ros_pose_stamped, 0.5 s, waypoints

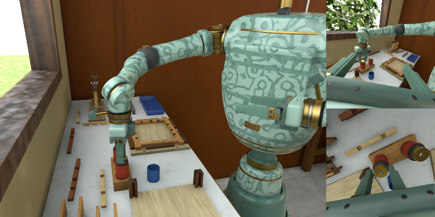R 569 -210 111, 0 0 -100, -66 -75 0, 37. L 388 92 326, 19 -98 -7, -98 -19 -9, 110. Base. Camera 937 360 527, -64 -68 -36, -73 68 2
right_pose: {position: {x: 0.5691, y: -0.2099, z: 0.1109}, orientation: {x: 0.937, y: -0.350, z: -0.001, w: 0.000}}
right_gripper: {position: 0.0374}
left_pose: {position: {x: 0.3878, y: 0.0924, z: 0.3260}, orientation: {x: 0.543, y: -0.490, z: 0.547, w: 0.408}}
left_gripper: {position: 0.1100}
base: {forward: 0.0000, left: 0.0000, turn_left: 0.000}

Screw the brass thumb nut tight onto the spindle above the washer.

right_pose: {position: {x: 0.5683, y: -0.2104, z: 0.1105}, orientation: {x: 0.983, y: 0.185, z: -0.002, w: -0.002}}
left_pose: {position: {x: 0.3878, y: 0.0925, z: 0.3260}, orientation: {x: 0.543, y: -0.490, z: 0.547, w: 0.408}}
base: {forward: -0.0001, left: 0.0001, turn_left: 0.000}
